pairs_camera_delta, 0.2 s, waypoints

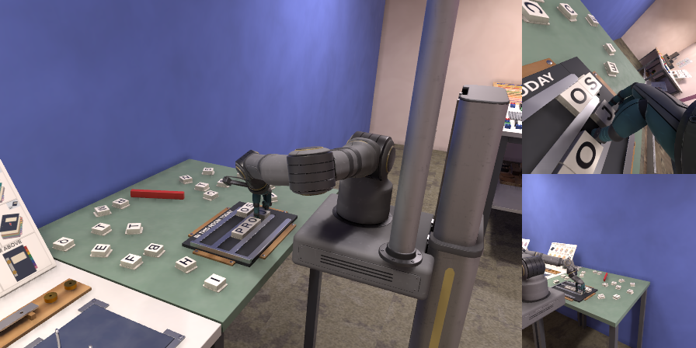R 3 118 1272, -3 94 35, 45 -30 84, 31, tips 12 10 105, 12 69 106, 5 37 62. Base. Camera 587, 3 -93 -35

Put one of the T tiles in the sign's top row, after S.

position x=-9 y=-32 z=-1 rotation rx=+0.1 ry=-0.7 rz=-0.1 grip=+1 thumb thumb_x=+0 thumb_y=+0 thumb_z=+0 middle middle_x=+0 middle_y=+0 middle_z=-1 | base forward=+0 left=+0 turn_left=+0.0
